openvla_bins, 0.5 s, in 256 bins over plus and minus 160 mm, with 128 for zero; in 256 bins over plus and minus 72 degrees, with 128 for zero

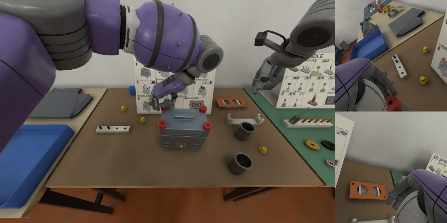R 323 -90 403, 0 71 71, 54 -60 60, 38, tips 15 20 124, 24 73 125, 6 73 125, -10 40 66. L -14 -19 431, -1 69 73, 100 -3 5, 30, tips 15 -24 124, 24 -69 126, 7 -69 125, -10 -40 66. Base. Head 0 45. Camera 1264, 0 -71 -71

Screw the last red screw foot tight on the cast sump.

128 128 128 128 128 128 102 128 128 128 128 128 128 128 128 128 128 128 128 128 126 126 128 132 132 52 128 124 128 128 133 127 127 131 128 128 128 128 128 128 128 128 128
